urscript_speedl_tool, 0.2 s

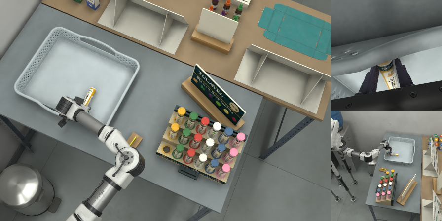R -260 1613 640, 14 93 34, -93 0 38, 35. Base. Camera 2494, 7 93 37, 100 -7 0

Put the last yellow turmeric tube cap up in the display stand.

speedl(in_tool([0.001, -0.001, 0.005, 0.00, 0.00, 0.00]), a=5)
rq_move(175)
set_base([0.000, 0.000, 0.00])
